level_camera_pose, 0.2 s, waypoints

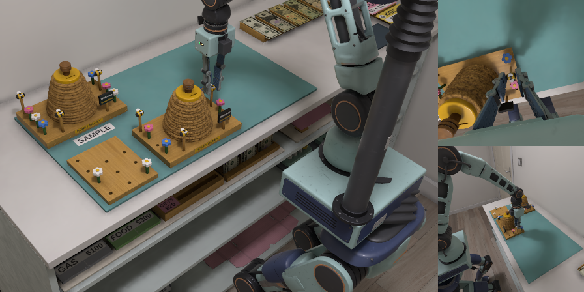R 28 915 1276, -1 100 0, 74 1 67, 24. Base. Camera 1021, 3 67 74, 100 -5 0
R507729569499600500574501567024 B500500500

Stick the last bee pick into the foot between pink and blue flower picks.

R507729569499600500574501567014
